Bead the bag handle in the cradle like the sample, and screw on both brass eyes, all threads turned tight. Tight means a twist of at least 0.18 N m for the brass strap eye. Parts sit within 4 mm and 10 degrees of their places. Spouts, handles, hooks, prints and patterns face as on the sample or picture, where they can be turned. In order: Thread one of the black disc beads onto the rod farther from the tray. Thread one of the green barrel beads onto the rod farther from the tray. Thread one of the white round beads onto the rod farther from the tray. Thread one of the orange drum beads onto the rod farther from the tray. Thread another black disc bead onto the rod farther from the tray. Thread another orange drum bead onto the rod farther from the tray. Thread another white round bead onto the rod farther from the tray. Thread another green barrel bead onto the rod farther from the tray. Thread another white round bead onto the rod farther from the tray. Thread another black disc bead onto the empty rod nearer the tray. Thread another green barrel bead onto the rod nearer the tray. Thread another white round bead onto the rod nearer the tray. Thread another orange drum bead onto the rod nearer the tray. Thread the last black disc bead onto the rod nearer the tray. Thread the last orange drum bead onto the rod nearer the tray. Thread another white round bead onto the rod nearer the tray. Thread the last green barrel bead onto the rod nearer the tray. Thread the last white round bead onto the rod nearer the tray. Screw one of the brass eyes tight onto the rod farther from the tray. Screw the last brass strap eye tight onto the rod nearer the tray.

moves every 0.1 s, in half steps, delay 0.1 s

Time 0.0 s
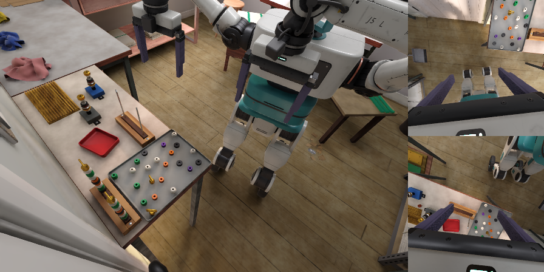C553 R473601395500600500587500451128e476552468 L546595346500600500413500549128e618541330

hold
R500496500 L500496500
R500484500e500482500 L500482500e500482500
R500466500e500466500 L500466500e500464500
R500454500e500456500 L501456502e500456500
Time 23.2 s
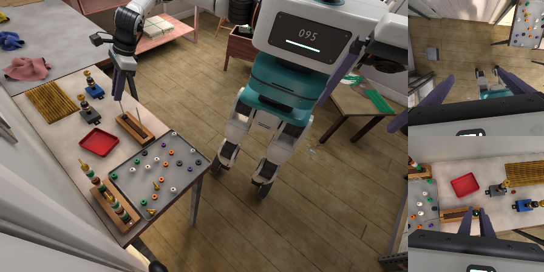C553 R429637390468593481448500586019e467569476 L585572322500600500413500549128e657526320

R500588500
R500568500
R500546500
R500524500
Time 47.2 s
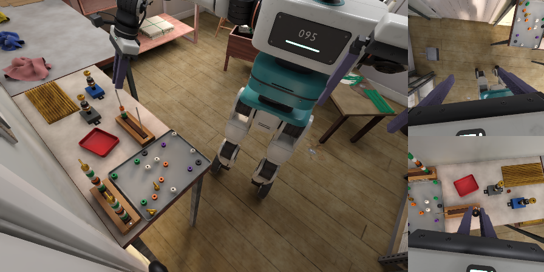C553 R432620392468593481449500586020e468568478 L585572322500600500413500549128e657526320

R484510488
R493512495
R497516500
R500522500
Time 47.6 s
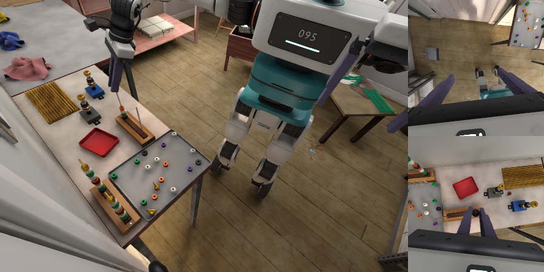C553 R429623390468593481448500586020e468568476 L585572322500600500413500549128e657526320

R500534500
R500546500
R500562500
R501572502
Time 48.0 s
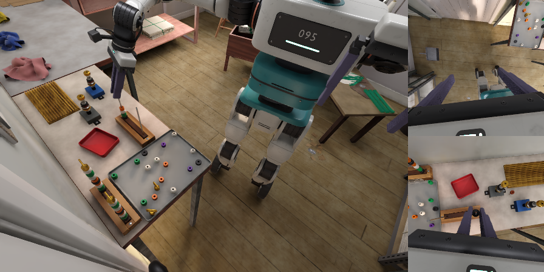C553 R429633390468593481449500586020e468569476 L585572322500600500413500549128e657526320

R500562500
R500542500
R500520500
hold
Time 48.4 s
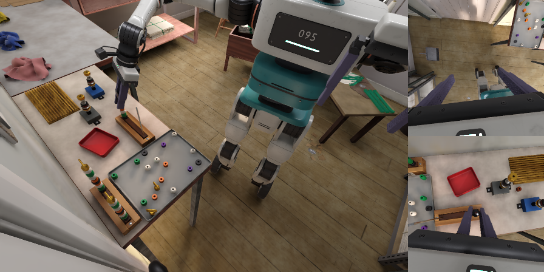C553 R429643390468593481448500586020e468570476 L585572322500600500413500549128e657526320

hold
R502500499500500500511
hold
R500500500
hold
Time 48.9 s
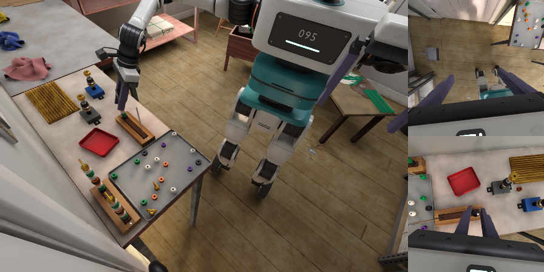C553 R429643390468593481448500586031e467570476 L585572322500600500413500549128e657526320

R503498503
R520488514
R543476521
R566476506
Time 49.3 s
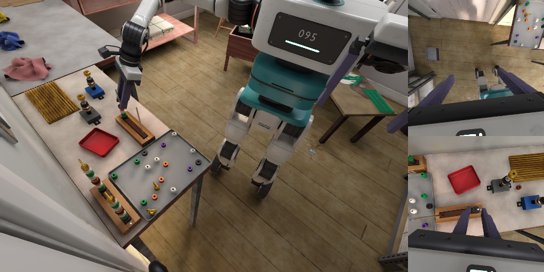C553 R434640393468593481448500586031e469569479 L585572322500600500413500549128e657526320

R581486483
R580502454
R571516433502502499500e467514425
R568522422500504500500e467514404
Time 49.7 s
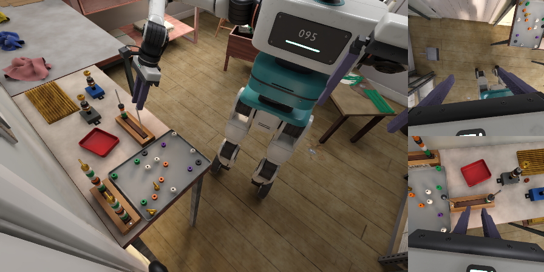C553 R451640384468593481449500586031e466570471 L585572322500600500413500549128e657526320

R565522419500504500500
R565522419500504500500
R564522418499504498500
R558520415
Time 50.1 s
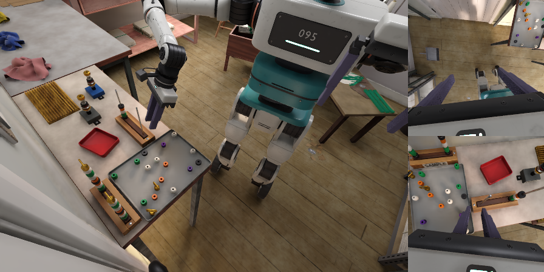C553 R465645365467593482452500588031e461575447 L585572322500600500413500549128e657526320

R550520411500502500500e507518390
R543522407500504500500e514512392
R538522403
R529520403500502500500
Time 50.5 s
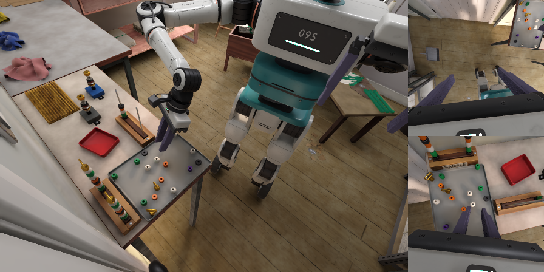C553 R475650345467593483454500589031e464578423 L585572322500600500413500549128e657526320

R521518405
R515516423497502500500
R509512447497502500500
R502504472
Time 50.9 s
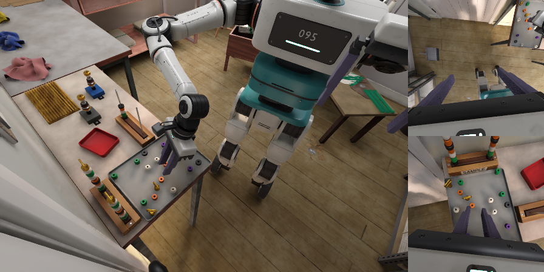C553 R479653328466593484456500590031e471581407 L585572322500600500413500549128e657526320

R501500492
hold
hold
R492516497
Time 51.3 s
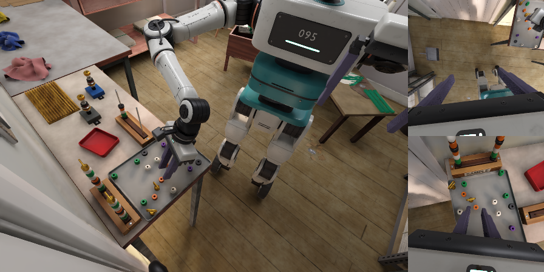C553 R479653327466593483456500590031e471581406 L585572322500600500413500549128e657526320

R486532493
R486538493
R488538495
R488532495
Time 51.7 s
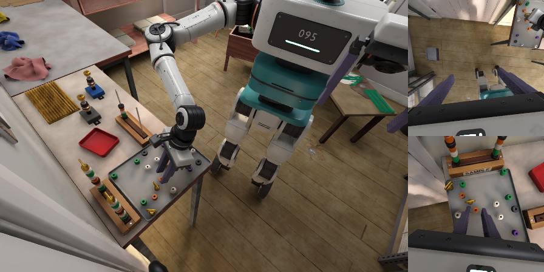C553 R476661325467593484456500590031e472585406 L585572322500600500413500549128e657526320

R490526495
R495514497
hold
hold
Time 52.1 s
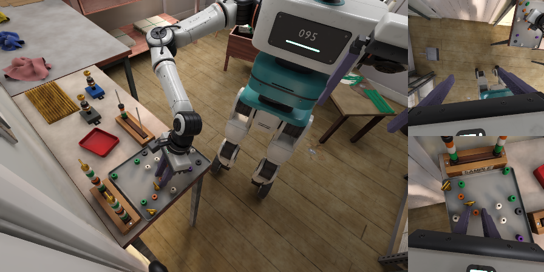C553 R475664325466593483456500590031e473586405 L585572322500600500413500549128e657526320

R497504500500500500481
hold
hold
hold
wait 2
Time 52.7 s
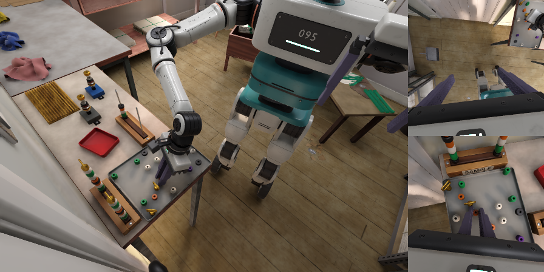C553 R475664324467593483455501590017e473586405 L585572322500600500413500549128e657526320

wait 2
R504476507
R504450520
R482438540
R455442558
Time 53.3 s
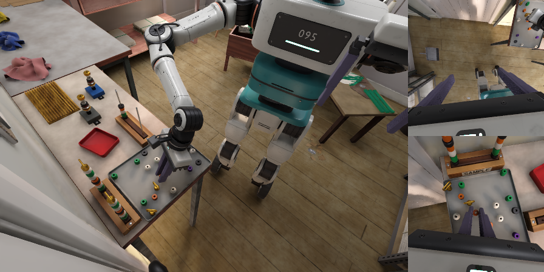C553 R475657328466593483455501590017e469582410 L585572322500600500413500549128e657526320

R439448567502498499500
R431454571502496499500e468466581
R430456569
R430456569501498502500
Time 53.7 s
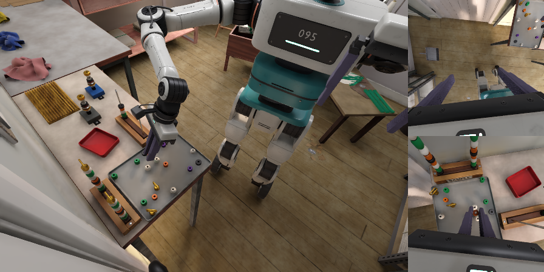C553 R461646343467593482454501589017e462576429 L585572322500600500413500549128e657526320

R433456569501496502500
R434456571
R438456575500498500500
R446456581500498500500
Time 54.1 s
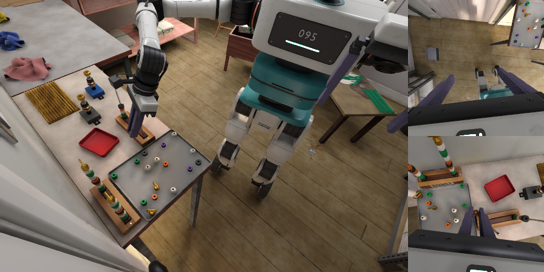C553 R446636358467593482452500588017e461571448 L585572322500600500413500549128e657526320

R455456585500496500500
R460456588
R467456590502498499500
R473460587502498499500
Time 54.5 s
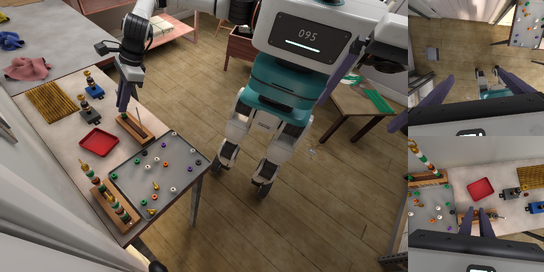C553 R437626378468593480450501586017e465569468 L585572322500600500413500549128e657526320

R481468572
R487478552501498502500
R493490525
R498498507
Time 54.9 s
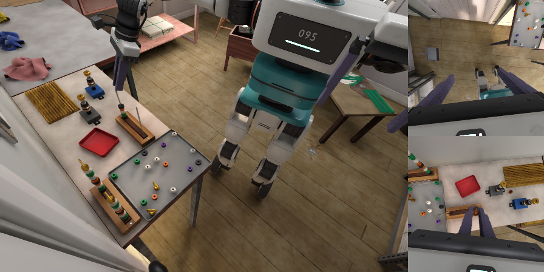C553 R433620392468592480448500585017e469568479 L585572322500600500413500549128e657526320

hold
R499500498
R496500498
R488504492
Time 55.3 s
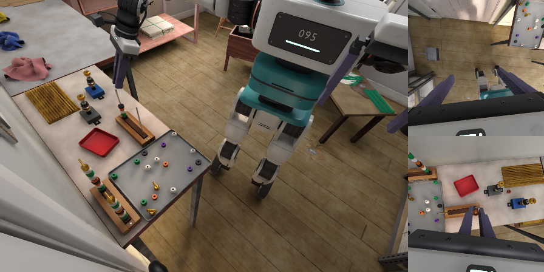C553 R433620392468593480448500586017e469568478 L585572322500600500413500549128e657526320

R481506487
R484510490
R493512495
R499516498
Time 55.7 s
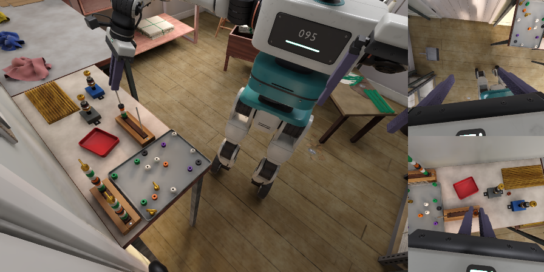C553 R430621390468593480448500586017e468568476 L585572322500600500413500549128e657526320

R500522500
R500532500
R498542501
R500554500
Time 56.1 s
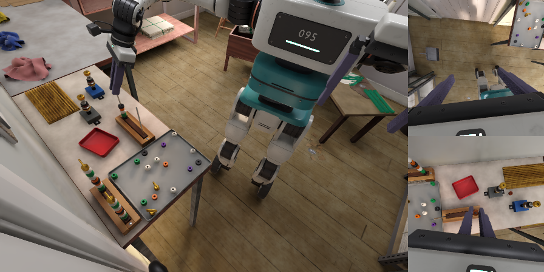C553 R429627390468593480448500586017e468568477 L585572322500600500413500549128e657526320

R500562500
R500552500
R500536500
R500518500
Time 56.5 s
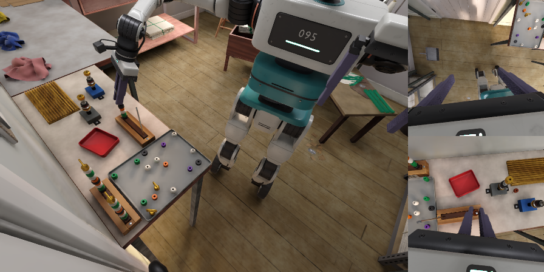C553 R429639390468593480448500586017e468569476 L585572322500600500413500549128e657526320

R500506500
hold
hold
R500500500502500499514
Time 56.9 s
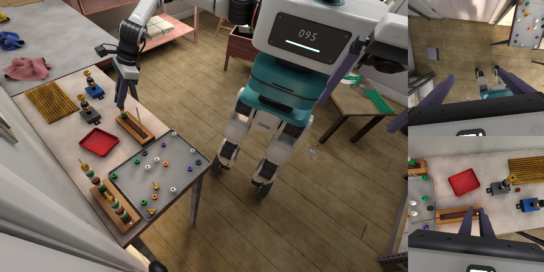C553 R430641390468593480448500586017e468569476 L585572322500600500413500549128e657526320

hold
hold
hold
R511494506
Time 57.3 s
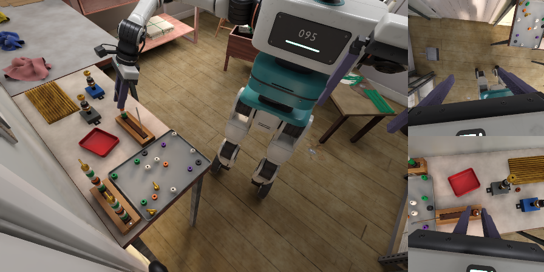C553 R430641390468593481448500586031e468569476 L585572322500600500413500549128e657526320

R533482516
R559478507
R581486483
R591500461
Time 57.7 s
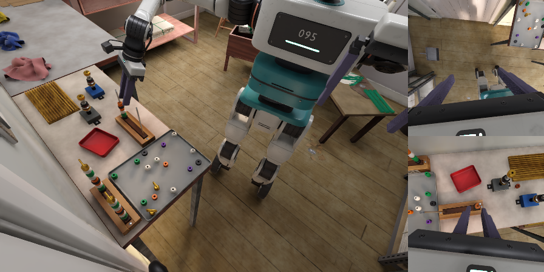C553 R439637391468593481448500586031e469569478 L585572323500600500413500549128e657526320

R590512448
R586516441e471510427
R584516435e473508412
R574518427e477508403
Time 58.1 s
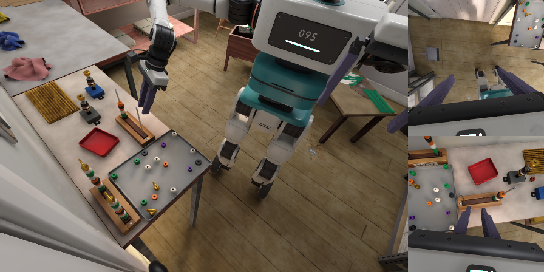C553 R459639379468593481448500586031e463571462 L585572322500600500413500549128e657526320

R563526421e484516394
R541528411
R519532403
R497534402
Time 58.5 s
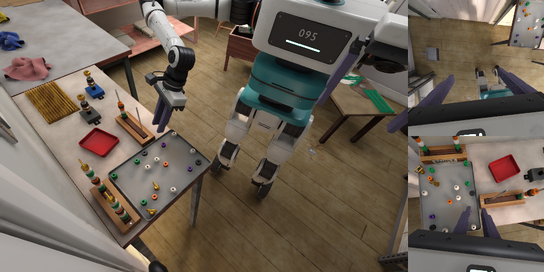C553 R470645360468593481448499586031e461575438 L585572322500600500413500549128e657526320

R480536404
R474530416
R477524438
R486514462
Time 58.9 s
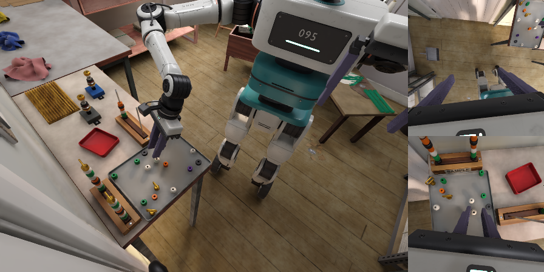C553 R466652341468593482449499586031e464579423 L585572322500600500413500549128e657526320

R492504485
hold
hold
hold
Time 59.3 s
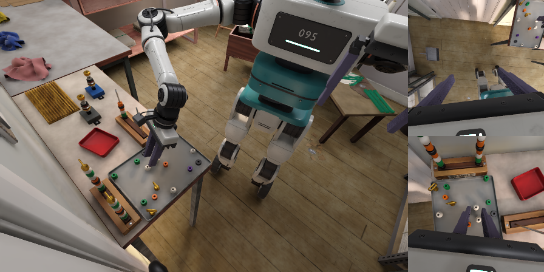C553 R465653338468593481448500586031e465580422 L585572322500600500413500549128e657526320

R495518497
R488534492
R486538491
R488536492e503508495
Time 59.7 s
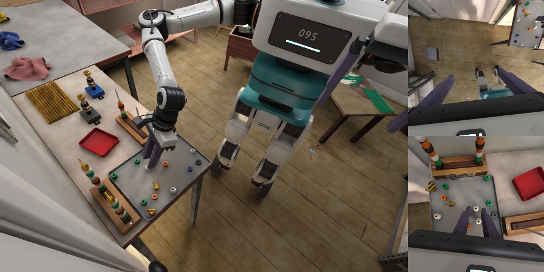C553 R463658337468593481448500586031e465582420 L585572322500600500413500549128e657526320

R489532494
R490524495
R496514498
hold
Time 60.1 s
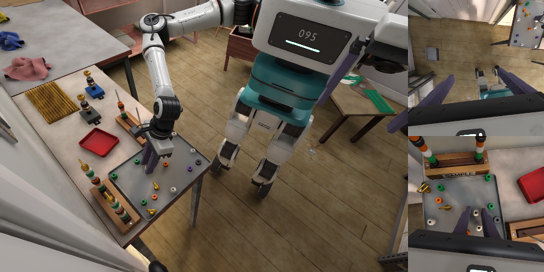C553 R461665335468593481448500586031e466584419 L585572322500600500413500549128e657526320

hold
R499500498498500501485
hold
hold
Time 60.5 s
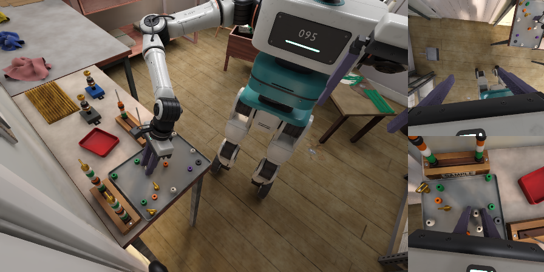C553 R461665335468593480448500586031e466584419 L585572322500600500413500549128e657526320

hold
hold
hold
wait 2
R504474507
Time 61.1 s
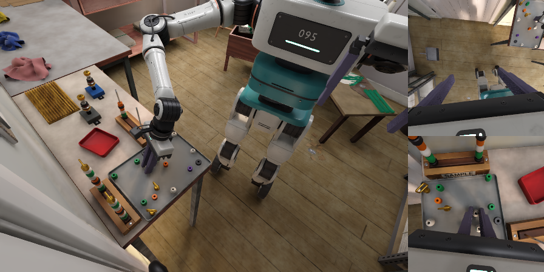C553 R461665335468593480448500586019e466584419 L585572322500600500413500549128e657526320

R505448517
R481438533
R454440548
R438444557
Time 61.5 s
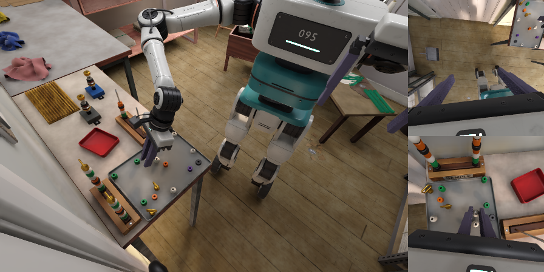C553 R458654341467592480448500586019e463578428 L585572322500600500413500549128e657526320

R435446562
R441448570
R451448575
R458450579
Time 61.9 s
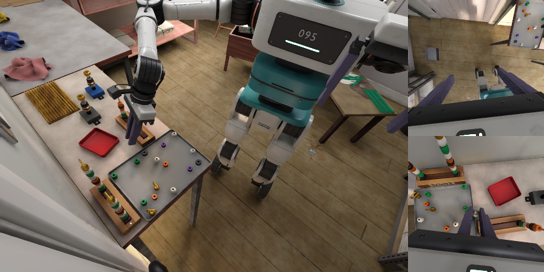C553 R445642355468592480448500585019e461573446 L585572322500600500413500549128e657526320

R463448583
R470450584
R474450586
R474450586
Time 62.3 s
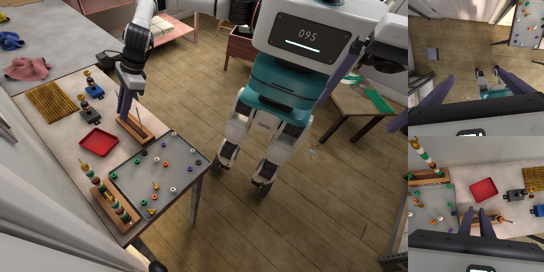C553 R438630374468592480448500585019e464569465 L585572322500600500413500549128e657526320

R476452582
R481462567
R487474546
R491486524
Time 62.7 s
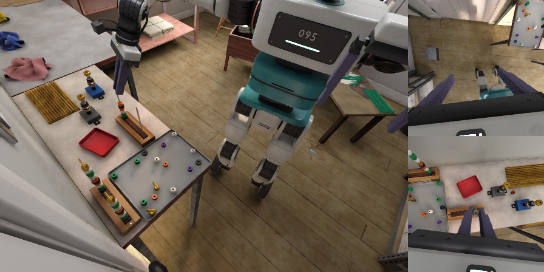C553 R433621390468592480448500585019e469568478 L585572322500600500413500549128e657526320

hold
hold
hold
R488504492
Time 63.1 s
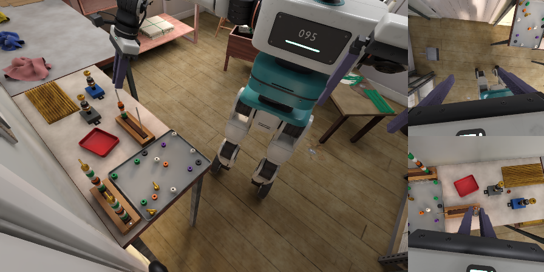C553 R433620392468593480448500586019e469568478 L585572322500600500413500549128e657526320

R477506486
R482510489
R493512495500500500500
R497516500
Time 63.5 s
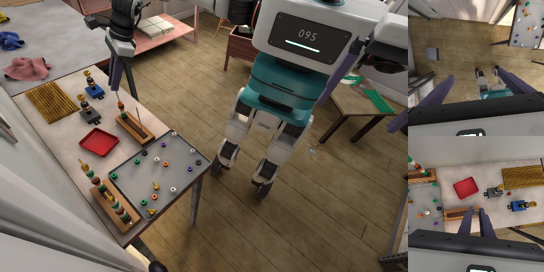C553 R429621390468593481448500586019e468568476 L585572322500600500413500549128e657526320

R500524500
R500542500
R500554500
R501556502
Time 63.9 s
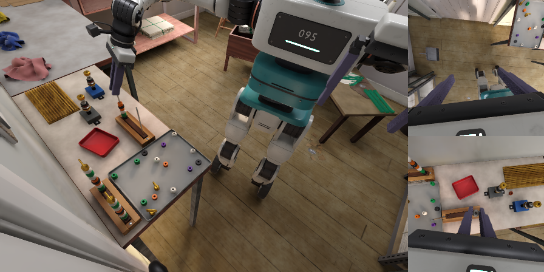C553 R429629390468593481448500586019e468568476 L585572322500600500413500549128e657526320

R500550500
R500530500
hold
hold
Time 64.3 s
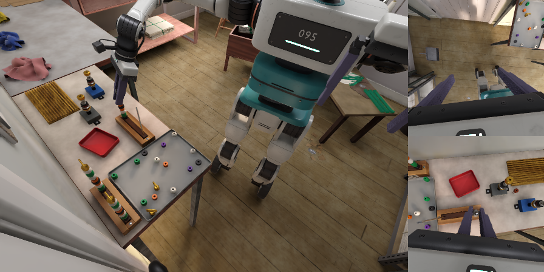C553 R429637390468593480448500586019e468569476 L585572322500600500413500549128e657526320

hold
R500500500500500500512
hold
hold
hold
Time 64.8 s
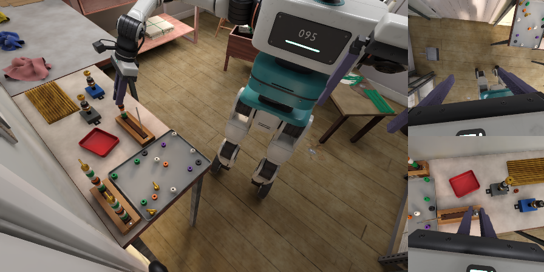C553 R429637390468593480448500586031e468569476 L585572322500600500413500549128e657526320

hold
hold
R510494505
R529482515
R552480508
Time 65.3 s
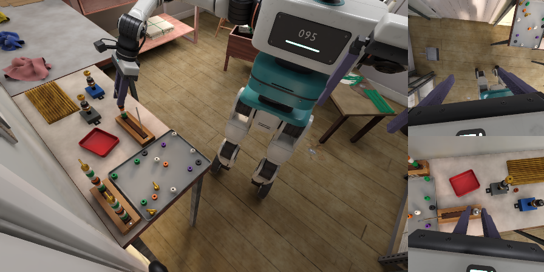C553 R432636392468593481448500586031e469569478 L585572322500600500413500549128e657526320

R573488487
R582502466502502499500
R580514449502504499500
R575520440500504500500e472506429 Le499500498
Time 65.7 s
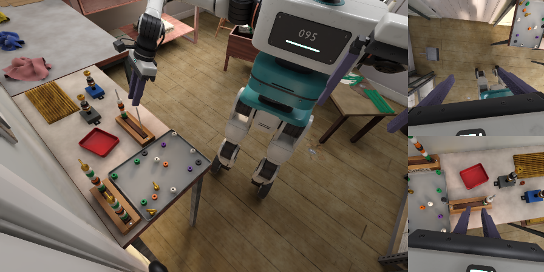C553 R449635385468593481450500586031e466570472 L585572322500600500413500549128e657526320

R572522437500504500500
R561524430500504500496
R546532422500504497500
R524534415499504498500
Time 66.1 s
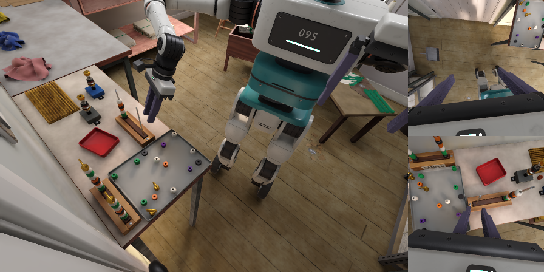C553 R462641369467593483453500588029e461572452 L585572322500600500413500549128e657526320

R502536414
R482538415500502500500e504514417
R464538420500504500500
R462530432
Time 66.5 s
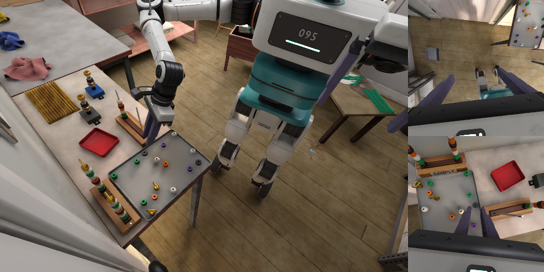C553 R459649350467593484455499589027e462576433 L585572322500600500413500549128e657526320

R471524451497502500500
R479512470
R489504488
hold
